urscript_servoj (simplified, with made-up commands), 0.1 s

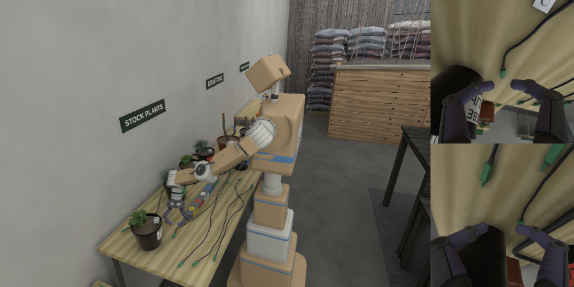R joints 10 14 -37 91 4 -100 9, 325 -258 44, 2 -32 -95, 93 36 -10, 44, tips 0 -32 131, 0 29 131. L joints 48 18 -42 35 -60 -68 96, 440 401 52, -4 41 -91, -93 -36 -12, 25, tips 0 22 131, 0 -20 130. Torso joints 656. Base. Camera -199 1212 983, 38 -83 -42, -92 -39 -5
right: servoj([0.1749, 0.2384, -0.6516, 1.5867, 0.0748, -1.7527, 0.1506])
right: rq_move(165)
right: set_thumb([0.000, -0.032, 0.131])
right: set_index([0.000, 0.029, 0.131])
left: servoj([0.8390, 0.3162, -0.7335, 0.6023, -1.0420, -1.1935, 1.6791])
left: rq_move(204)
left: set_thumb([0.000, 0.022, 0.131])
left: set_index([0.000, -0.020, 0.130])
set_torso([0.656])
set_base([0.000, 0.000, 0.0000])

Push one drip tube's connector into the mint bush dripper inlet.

right: servoj([0.1820, 0.2556, -0.6696, 1.6395, 0.0757, -1.7773, 0.1692])
right: rq_move(188)
right: set_thumb([0.000, -0.028, 0.130])
right: set_index([0.000, 0.023, 0.131])
left: rq_move(203)
left: set_thumb([0.000, 0.021, 0.131])
left: set_index([0.000, -0.021, 0.130])
